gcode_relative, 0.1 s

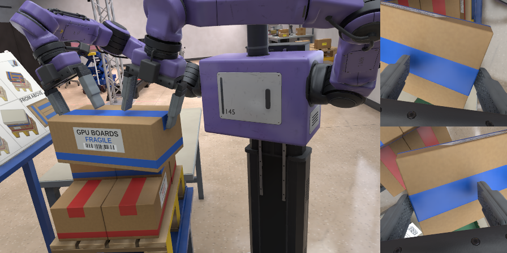R 527 -226 407, -9 34 -93, -23 91 36, 94. L 485 -55 405, 9 -34 -94, -23 91 -35, 94. Base. Camera 907 368 565, -75 -57 -32, -58 81 -9

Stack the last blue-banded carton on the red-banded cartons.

T1 G91 G1 X3.1 Y-14.0 Z0.2 A0.0 B-0.1 C2.5 S94.0
T2 G91 G1 X-3.9 Y-16.8 Z-0.1 A-0.1 B0.2 C2.9 S94.0
